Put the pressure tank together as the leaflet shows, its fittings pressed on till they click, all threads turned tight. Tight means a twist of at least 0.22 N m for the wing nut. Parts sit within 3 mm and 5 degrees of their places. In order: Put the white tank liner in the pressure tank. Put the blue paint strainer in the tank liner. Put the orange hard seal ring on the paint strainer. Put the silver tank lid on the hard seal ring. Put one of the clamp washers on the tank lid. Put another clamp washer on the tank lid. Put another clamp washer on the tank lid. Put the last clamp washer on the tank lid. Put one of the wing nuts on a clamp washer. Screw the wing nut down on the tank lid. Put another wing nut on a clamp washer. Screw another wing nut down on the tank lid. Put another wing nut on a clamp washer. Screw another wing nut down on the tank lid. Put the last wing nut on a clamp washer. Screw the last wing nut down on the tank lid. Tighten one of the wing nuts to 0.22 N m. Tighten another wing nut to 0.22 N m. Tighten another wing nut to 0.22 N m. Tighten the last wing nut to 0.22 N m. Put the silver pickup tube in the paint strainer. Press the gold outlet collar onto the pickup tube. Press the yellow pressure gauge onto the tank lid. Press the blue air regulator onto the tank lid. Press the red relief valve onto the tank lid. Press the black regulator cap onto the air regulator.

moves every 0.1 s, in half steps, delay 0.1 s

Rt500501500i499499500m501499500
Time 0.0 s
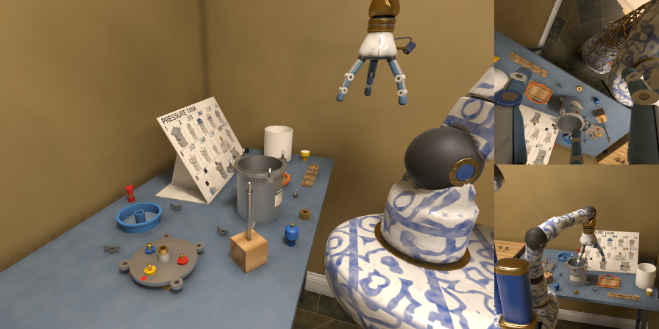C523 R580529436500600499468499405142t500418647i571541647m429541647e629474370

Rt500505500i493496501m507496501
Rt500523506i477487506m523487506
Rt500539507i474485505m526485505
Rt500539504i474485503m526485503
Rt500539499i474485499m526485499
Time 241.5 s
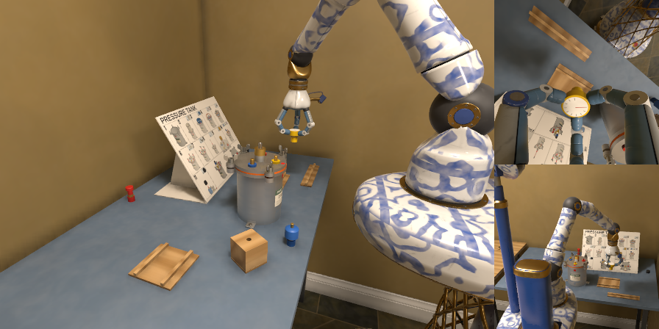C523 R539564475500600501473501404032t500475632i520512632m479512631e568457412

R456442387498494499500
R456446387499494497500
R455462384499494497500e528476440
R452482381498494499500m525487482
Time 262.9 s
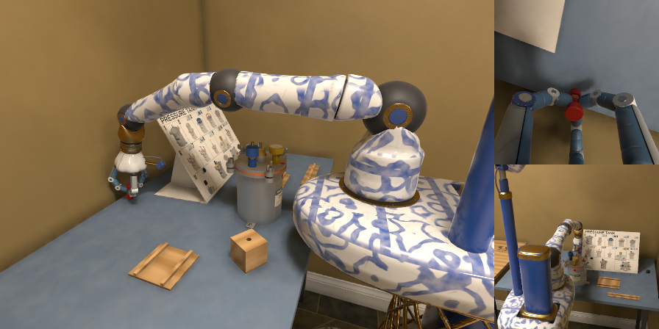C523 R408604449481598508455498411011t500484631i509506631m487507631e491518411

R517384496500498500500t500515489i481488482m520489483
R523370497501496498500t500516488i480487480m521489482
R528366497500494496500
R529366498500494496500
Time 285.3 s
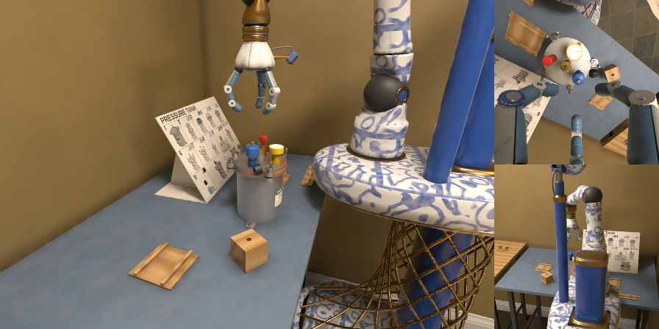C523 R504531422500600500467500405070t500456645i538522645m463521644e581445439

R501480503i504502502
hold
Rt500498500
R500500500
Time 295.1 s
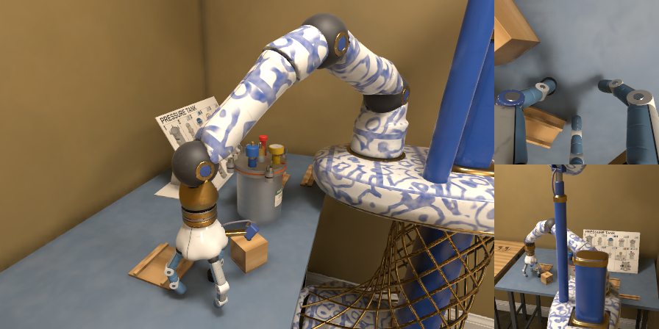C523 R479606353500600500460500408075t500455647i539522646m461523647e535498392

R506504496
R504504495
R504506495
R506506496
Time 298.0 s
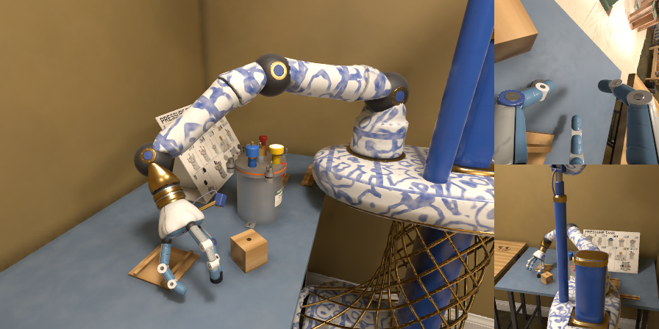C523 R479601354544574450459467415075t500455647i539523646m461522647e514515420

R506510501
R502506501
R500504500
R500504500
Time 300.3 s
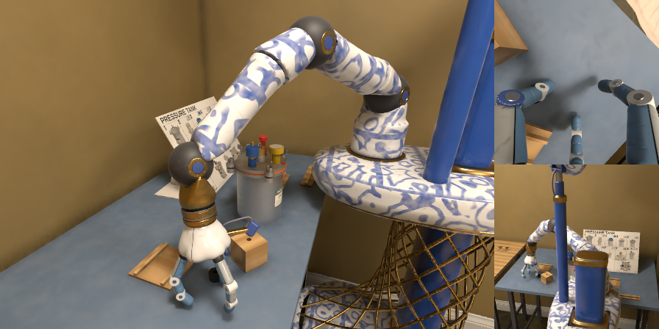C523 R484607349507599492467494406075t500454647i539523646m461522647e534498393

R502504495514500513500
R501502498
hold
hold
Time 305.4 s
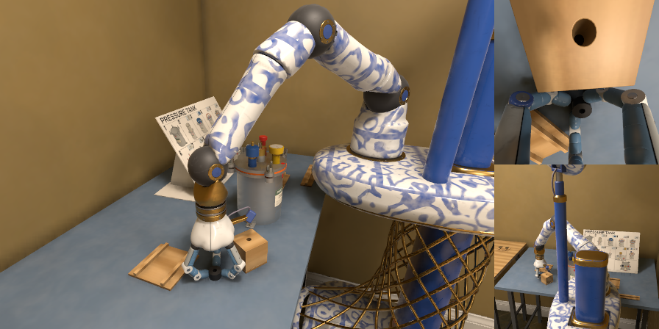C523 R482614369501600500502500400025t500482630i520507632m480508632e531493400

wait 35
R500494500
R500482500
R501474498505496502500
R501472494516488503500
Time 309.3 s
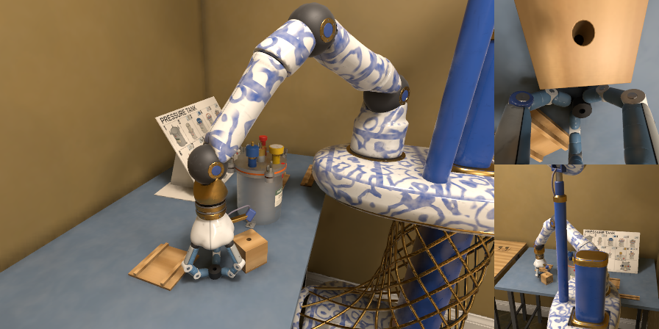C523 R482611369500600500502500400024t500482630i520507632m480508632e532491400

R496478485525476502500
R494488480529462504500
R494494473534452508500
R495494467536444513500
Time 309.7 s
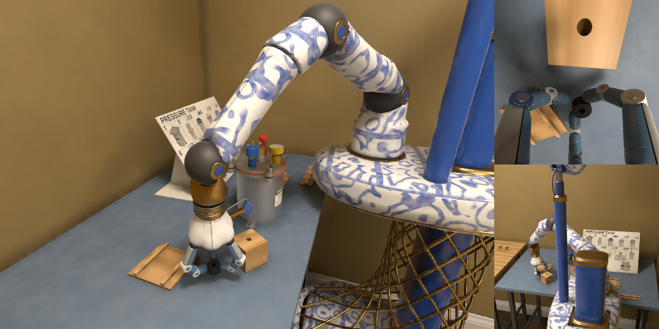C523 R481607366496598518524518405024t500482630i520507632m480508632e537496391

R494494464538442519500
R494496464538442523500
R497496468536446527500
R499498471535452530500
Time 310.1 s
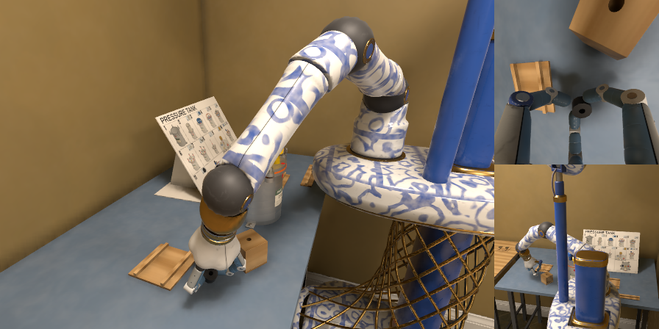C523 R479605359471588537554547430024t500482630i520507632m480508632e548502378

R500500480534464532500e576536442
R501502487530480535500
R502502495528490536500
R503502497527496534500
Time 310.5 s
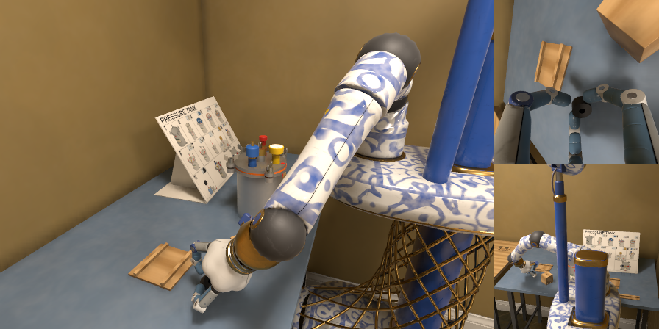C523 R478604355444568546553573457024t500482630i520507632m480508632e561511367

R503502499526500531500
R502504501524500530500
R502504501521500527500
R502504501518500523500
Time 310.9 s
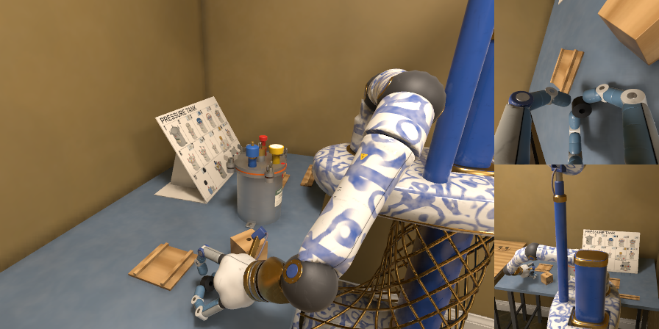C523 R479604355431545556535589472024t500482630i520507632m480508632e568526363

R502506501512500516500
hold
hold
hold
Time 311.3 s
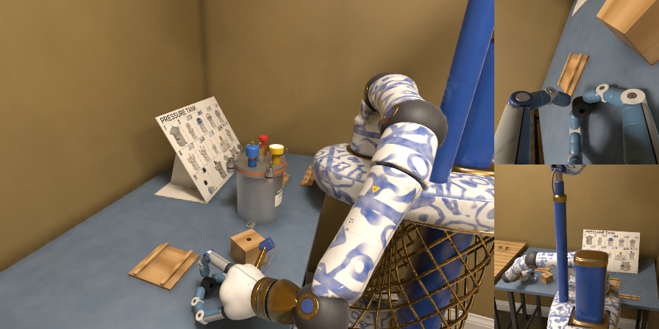C523 R479604354427535559527594478024t500482630i520507632m480508632e569531363

hold
R500504500
R499510502
R499508502502500501500
hold
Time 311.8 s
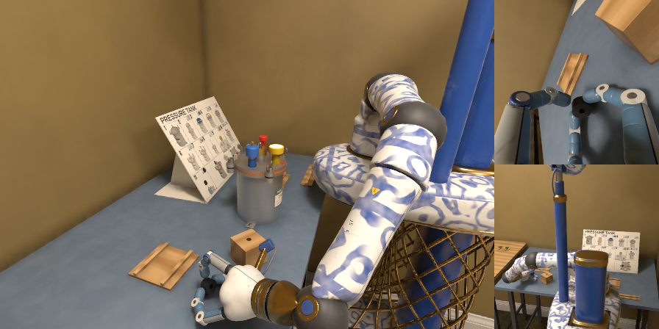C523 R479605354427534559527594478024t500482630i520507632m480508632e569533363

hold
Ri492499496
Rt500497500i496501497m505500497
R500500500501500498500t500491502i502505499m498504499
Rt500488502i507507500m494507500
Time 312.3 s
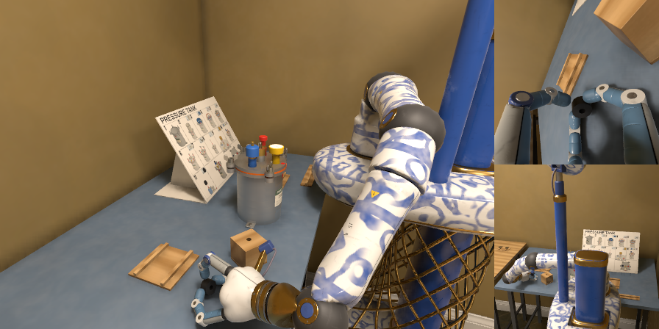C523 R479606354427534559526594479026t500481630i520507632m480508632e568533363

R500498500t500490502i507508501m493507501
R500498500500498500500
R502498501501498498500i502502501
R502496501499500497500
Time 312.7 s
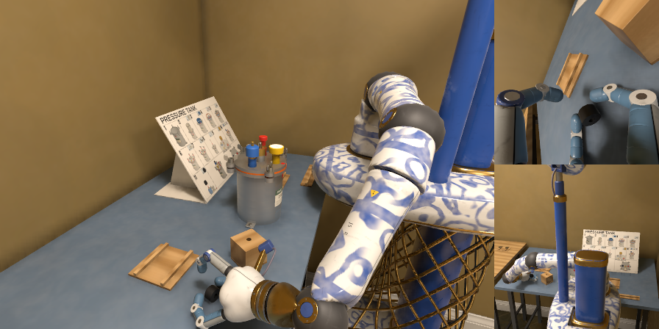C523 R479605354427534559527594480045t500469632i527516632m474515633e569532363

R500484500490502489500
R497472501480502480500
R497468501473500471500
R499472502471500466500
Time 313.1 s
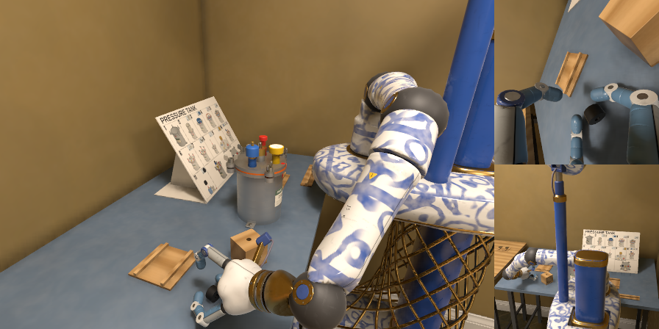C523 R479602355431547555537588471046t500469633i527515633m473516633e567518364

R500476500469500460500
R498478499466500459500
R496484500465502456500
R496492500465502456500
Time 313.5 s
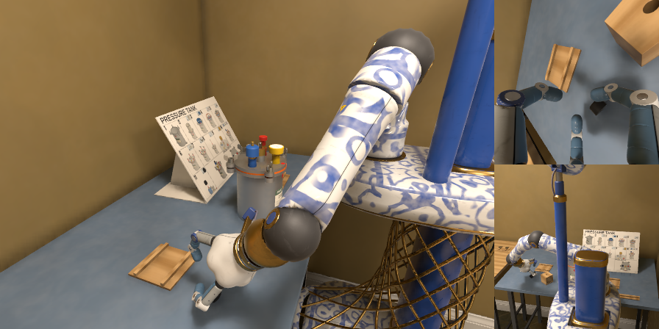C523 R479598355449575541559566453046t500469633i527515633m473516633e556499374

R496498500463500455500
R497500501465500456500
R497500501466500459500
R497500501469500462500
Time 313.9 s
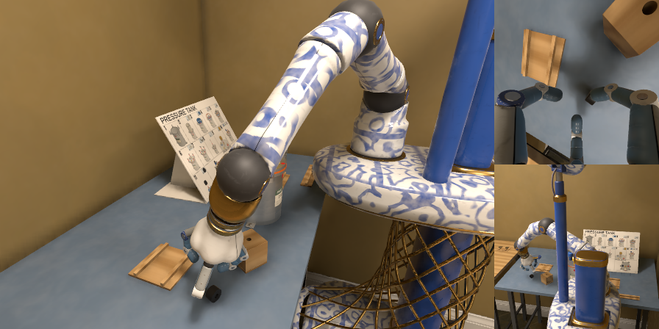C523 R479599354476595520574531441046t500469633i527515633m473516633e540492389

R497502501471500466500
R497502501476500470500
R499502502485500480500
hold
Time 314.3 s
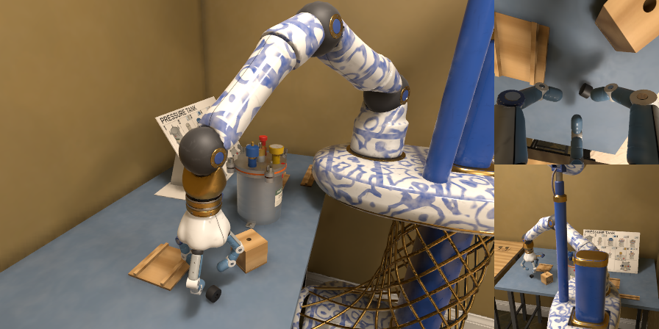C523 R479600354496600503578505438046t500469633i527515633m473516633e532493399

hold
hold
hold
R504524500500502500500
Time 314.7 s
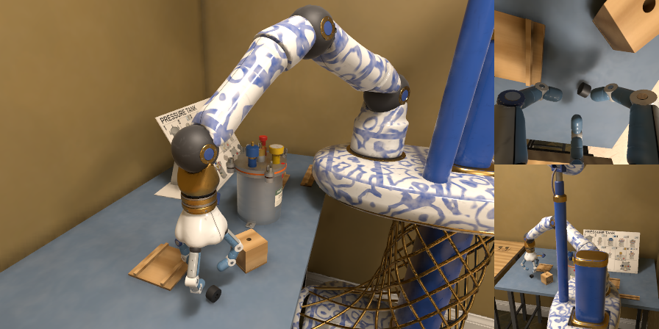C523 R479600354500600500578500437046t500469633i527515633m473516633e530494400

R509546500500504500500
R507552499
R504544500
R502532501
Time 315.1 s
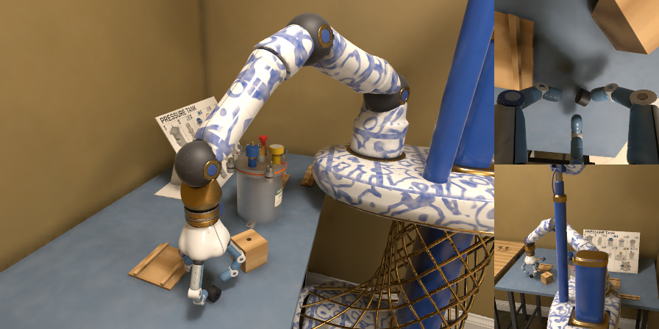C523 R481609354500600501577500436046t500469633i527515633m473516633e529499399

R500520500e501512492
R500510500
hold
hold
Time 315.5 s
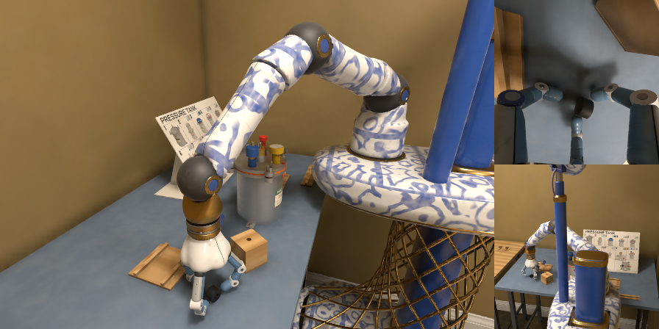C523 R481613354500600500577500436046t500469633i527515633m473516633e529501397

hold
Rt500504500i495497500m505497500
Rt500510500i490494500m510494500
Rt500510500m510494500
Rt500505500i495497500m505497500
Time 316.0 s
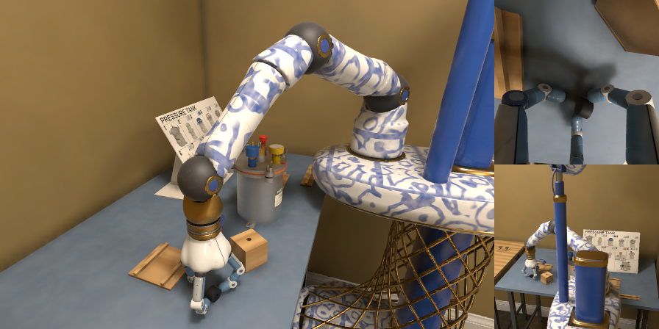C523 R481613354500600500577500436033t500475633i521512633m479512633e529501397

Rt500503500i499500499m500500499
hold
Rt500502500
Rt500499499i495498498m505498498
